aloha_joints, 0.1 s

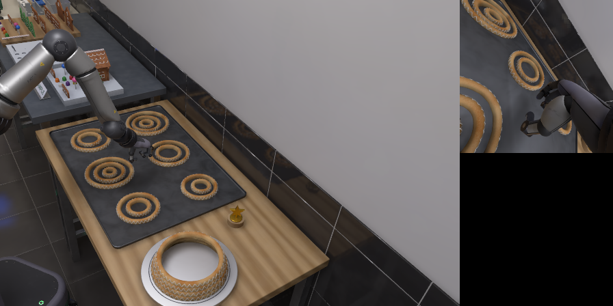R joints 137 22 -42 116 -48 29 41, 383 -453 76, 0 0 -100, 87 -49 0, 19, tips 14 17 90, 14 62 91, 5 36 62, -8 34 55. Torso joints 772. Base. Camera -652 -1095 1022, 77 23 -60, 35 -93 9
[2.383, 0.388, -0.740, 2.025, -0.844, 0.511, 0.717, 0.24, 0.014, 0.017, 0.090, 0.014, 0.062, 0.091, 0.005, 0.036, 0.062, -0.008, 0.034, 0.055, 0.772, 0.000, 0.000, 0.000]

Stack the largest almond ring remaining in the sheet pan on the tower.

[2.319, 0.312, -0.577, 1.944, -0.815, 0.439, 0.723, 0.24, 0.014, 0.018, 0.090, 0.014, 0.061, 0.091, 0.005, 0.036, 0.062, -0.008, 0.034, 0.056, 0.772, 0.000, 0.000, 0.000]
